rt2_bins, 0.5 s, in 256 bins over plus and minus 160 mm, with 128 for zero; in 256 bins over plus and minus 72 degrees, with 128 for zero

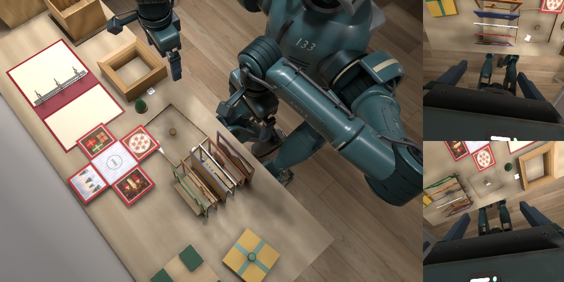R 424 -82 320, 0 0 -100, 0 -100 0, 110. L 326 133 279, 0 0 -100, 0 -100 0, 110. Base. Camera 594 419 993, -21 -35 -91, -85 52 -1

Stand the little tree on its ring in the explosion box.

0 128 128 128 128 128 128 0 128 128 128 128 128 128 0 201 69 135
